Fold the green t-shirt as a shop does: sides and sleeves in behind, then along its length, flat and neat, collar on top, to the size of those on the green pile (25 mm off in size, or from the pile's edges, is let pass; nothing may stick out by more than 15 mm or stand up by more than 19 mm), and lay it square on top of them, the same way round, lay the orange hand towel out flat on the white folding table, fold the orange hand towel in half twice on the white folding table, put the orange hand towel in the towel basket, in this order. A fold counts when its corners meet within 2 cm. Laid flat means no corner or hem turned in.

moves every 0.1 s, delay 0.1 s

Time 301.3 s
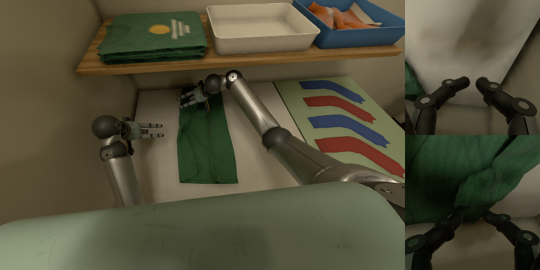C559 R491643392466582546411487457025t500478645i523603629m500520647r477602629e566609306 L426640337499588547401505489007t500513645i523399630m500489646r477401632e453635237 E494559

R501499481
R501499490
hold
hold
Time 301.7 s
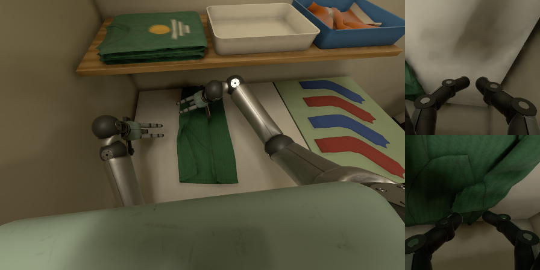C559 R492643386466581547411488456025t500478645i523603629m500520647r477602629e568612303 L426640337499588547401505489007t500513645i523399630m500489646r477401632e453635237 E494559

hold
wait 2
R499499499
hold
hold
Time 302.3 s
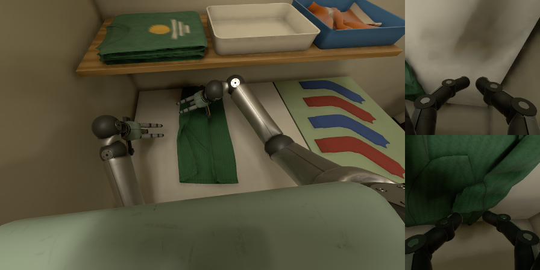C559 R491643386466581547411488456025t500478645i523603629m500520647r477602629e567611303 L426640337499588547401505489007t500513645i523399630m500489646r477401632e453635237 E494559

hold
R497499505499501500500
R494500512498503498500
R492500515498504497500
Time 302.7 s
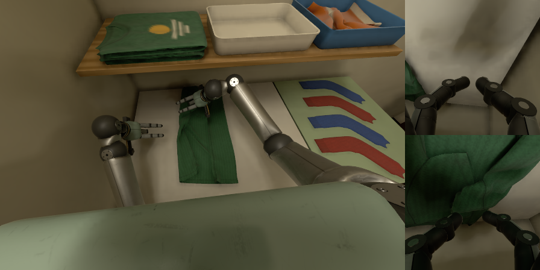C559 R491643388467582546410488457025t500478645i523603629m500520647r477602629e566611304 L426640337499588547401505489007t500513645i523399630m500489646r477401632e453635237 E494559

R492501515498504497500
R492502515498504497500
R493503514498504497500
R494505513497505497500
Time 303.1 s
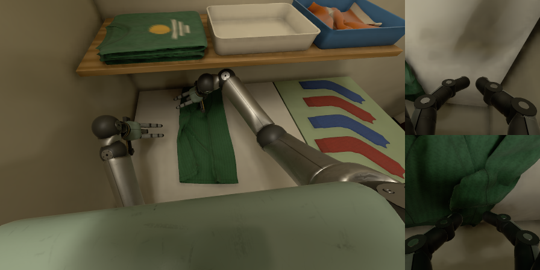C559 R487644396474585545407491464025t500478645i523603629m500520647r477602629e558604311 L426640337499588547401505489007t500513645i523399630m500489646r477401632e453635237 E494559

R494506512497505497500
R494507510497505497500
R496508508498505497500
R497509505499503498500
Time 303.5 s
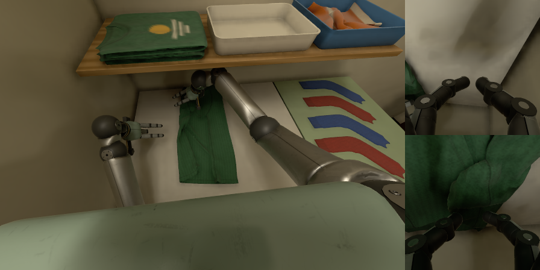C559 R485648400481589543404494471025t500478645i523603629m500520647r477602629e551599314 L426640337499588547401505489007t500513645i523399630m500489646r477401632e453635237 E494559

R499510504
R499512503
R499513502
R499513501
